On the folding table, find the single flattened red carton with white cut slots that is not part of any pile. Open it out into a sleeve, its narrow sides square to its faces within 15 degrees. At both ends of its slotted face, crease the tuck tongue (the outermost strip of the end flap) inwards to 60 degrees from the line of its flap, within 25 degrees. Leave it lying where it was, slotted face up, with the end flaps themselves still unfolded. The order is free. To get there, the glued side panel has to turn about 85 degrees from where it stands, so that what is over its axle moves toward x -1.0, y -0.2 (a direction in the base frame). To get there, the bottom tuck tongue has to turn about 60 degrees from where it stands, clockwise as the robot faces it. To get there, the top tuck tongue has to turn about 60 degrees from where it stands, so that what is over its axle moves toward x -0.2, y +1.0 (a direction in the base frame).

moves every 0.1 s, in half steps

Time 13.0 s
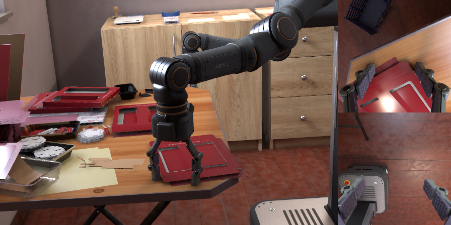C519 R518649725500600500500500600106e598603727 L495624502499600500408499539080e559559552

L518500497505500510500
L518500495506500514500
L518498495508500517500
L518500495508500517500
L520500495506500514500
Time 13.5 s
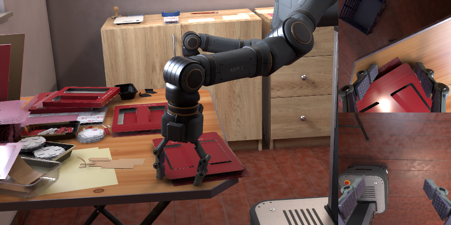C519 R518649725500600500500500600106e598603727 L497623501492600503408491538079e568563548

L523502494507502512500
L523502494505500512500
L520502495
L514500496
L507494498501500502500
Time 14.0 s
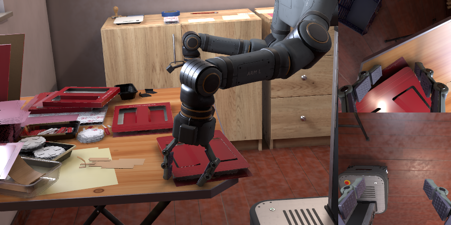C519 R518649725500600500500500600106e598603727 L501624499484598507409482538078e576564544

L499486498
L493472496
L490460493
L492454493
L493454496
